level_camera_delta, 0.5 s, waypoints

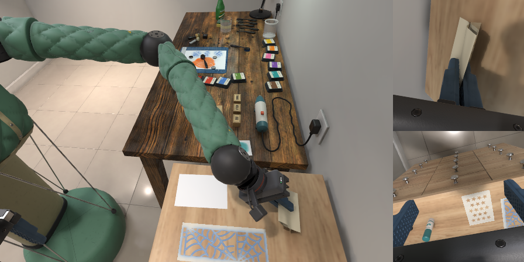R -273 338 53, 0 100 0, 14 0 99, 110. L 196 556 249, 70 69 -17, -68 72 15, 2. Camera 1456, -5 73 69, 100 6 0

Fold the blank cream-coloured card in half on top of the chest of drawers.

R500500500500500500500 L483518503502500506502
